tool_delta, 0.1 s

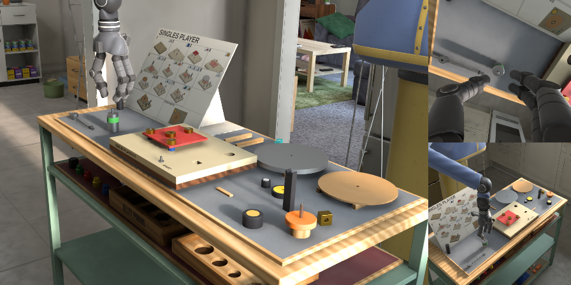R -288 371 1468, 0 100 0, 84 0 -55, 39, tips 0 -31 176, 15 30 178, -15 30 178. Base. Camera 500, 1 33 94, 100 -3 0

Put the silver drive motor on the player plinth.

R501494509501500498499t500500500i500500500m500500500 B500500500
